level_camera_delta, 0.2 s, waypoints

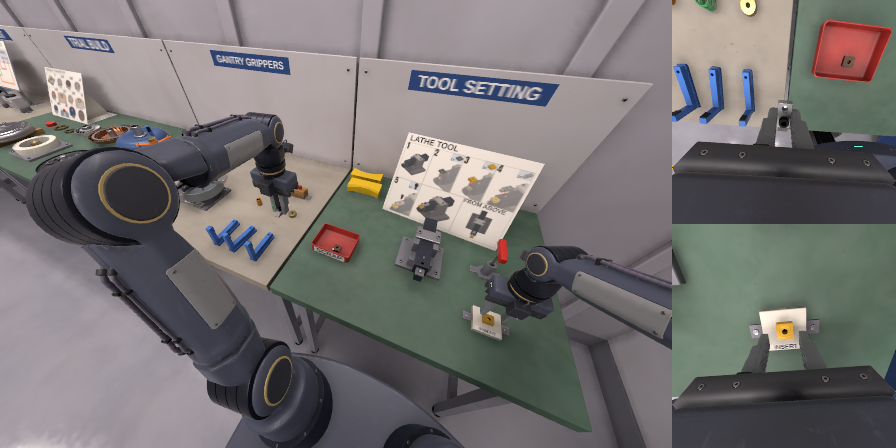R 406 571 231, 0 100 0, 91 0 -41, 39. L -157 432 478, 0 100 0, 91 0 -41, 17. Base. Camera 627, 0 72 69, 100 0 0

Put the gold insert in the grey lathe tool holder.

R501521500500500500498 L500500500500500500483 B500500500
